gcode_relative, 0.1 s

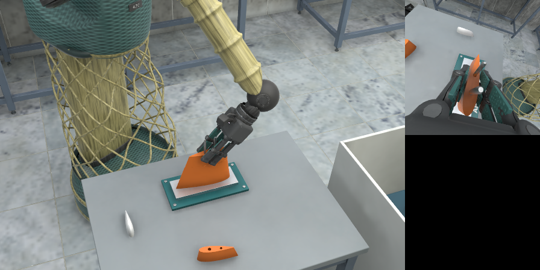R 783 -266 134, -33 -55 -77, -86 50 1, 25. Camera 1422 -1007 1104, -49 55 -68, 74 67 0

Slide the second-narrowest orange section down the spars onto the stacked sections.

G91 G1 X0.1 Y0.2 Z-0.4 A-0.1 B-0.1 C0.0 S51.2
